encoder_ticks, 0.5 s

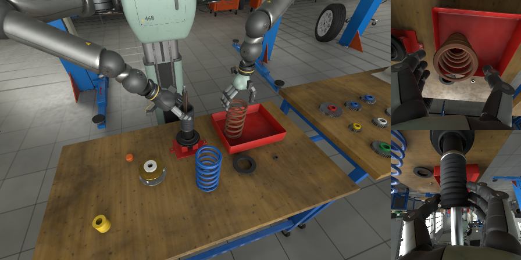R joints 95 42 -119 117 -26 7 -21, 444 -3 223, -3 68 -74, -100 -4 0, 52, tips 0 -39 145, 23 28 146, 0 31 147, -23 27 146. L joints 105 51 -121 122 -67 -1 68, 427 245 195, -1 -4 -100, 1 100 -4, 113, tips 0 65 145, 23 -65 146, 0 -65 147, -23 -63 147. Torso joints 769. Base. Camera 990 -126 686, -67 20 -72, 30 95 -2
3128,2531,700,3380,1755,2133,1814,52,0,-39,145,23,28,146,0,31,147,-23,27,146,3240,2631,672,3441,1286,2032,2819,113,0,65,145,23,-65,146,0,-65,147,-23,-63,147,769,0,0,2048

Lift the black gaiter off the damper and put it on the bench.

3127,2531,699,3379,1756,2131,1813,36,0,-27,143,23,22,145,0,22,145,-23,23,145,3274,2610,669,3452,1259,2053,2849,110,0,65,145,23,-63,146,0,-64,146,-23,-64,147,770,0,0,2048
